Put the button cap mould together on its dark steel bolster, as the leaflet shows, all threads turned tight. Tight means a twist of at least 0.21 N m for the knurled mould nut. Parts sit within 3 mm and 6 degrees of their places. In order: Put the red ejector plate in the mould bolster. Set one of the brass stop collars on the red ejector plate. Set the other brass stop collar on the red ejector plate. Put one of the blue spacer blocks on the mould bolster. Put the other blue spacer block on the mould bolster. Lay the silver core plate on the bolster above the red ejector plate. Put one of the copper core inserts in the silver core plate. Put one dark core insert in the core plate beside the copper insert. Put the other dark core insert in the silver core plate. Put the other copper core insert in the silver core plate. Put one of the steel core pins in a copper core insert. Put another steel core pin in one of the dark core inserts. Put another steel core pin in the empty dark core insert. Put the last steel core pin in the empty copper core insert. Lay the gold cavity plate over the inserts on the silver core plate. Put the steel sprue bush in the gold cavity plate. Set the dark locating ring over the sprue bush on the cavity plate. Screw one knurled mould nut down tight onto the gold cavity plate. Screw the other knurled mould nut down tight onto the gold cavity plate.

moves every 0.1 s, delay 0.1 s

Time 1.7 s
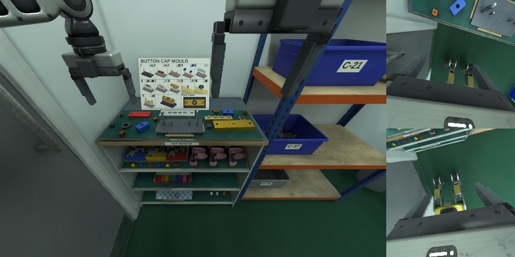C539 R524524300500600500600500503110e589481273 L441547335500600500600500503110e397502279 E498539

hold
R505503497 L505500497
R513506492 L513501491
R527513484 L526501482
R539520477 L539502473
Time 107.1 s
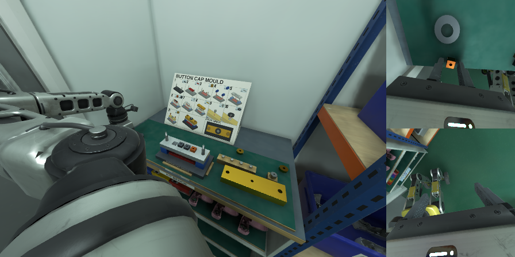C535 R573553185500600500553500415110e573531120 L425602362500600500579500439034e401527296 E558535

hold
L500500500500500500466
hold
hold
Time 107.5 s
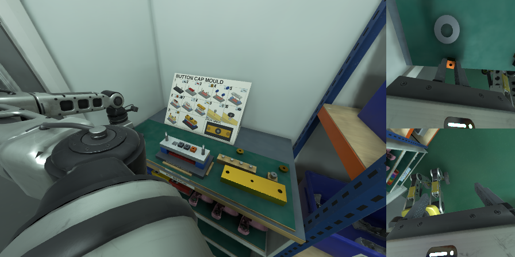C535 R573553185500600500553500415110e573531120 L425602362500600500579500439019e401528296 E558535

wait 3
L500489500e500500499
L500475500e499497495
L502457499499502500500
L508445498499506500500
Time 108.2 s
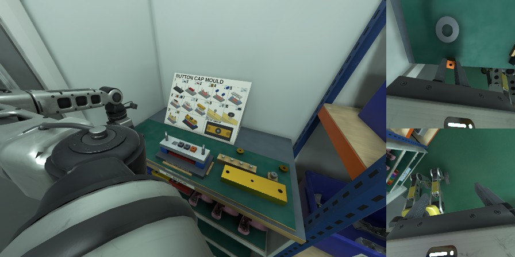C535 R573553185500600500553500415110e573531120 L425597362500600501579500439020e401527295 E558535

L522445494500515500500
L536452489500525500500
L549467486500535500500e504498512
L558483484499541500500
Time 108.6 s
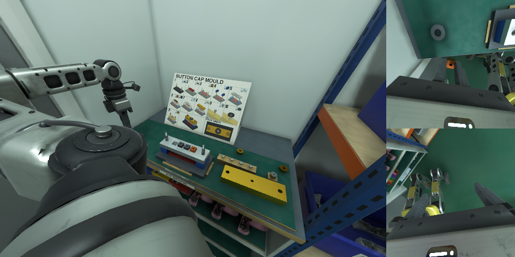C535 R573553185500600500553500415110e573531120 L434575359500600501564501423020e401521294 E558535

L563494483499544500500
L563499482499544499500
L563500482500544499500
L560501483500543500500e521511543
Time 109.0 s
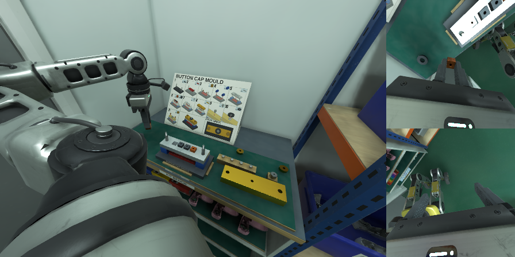C535 R573553185500600500553500415110e573531120 L460570352499600500506500400020e405522305 E558535

L549502487503535501500
L534504492505524502500
L517515497507512502500
L505526501507504502500
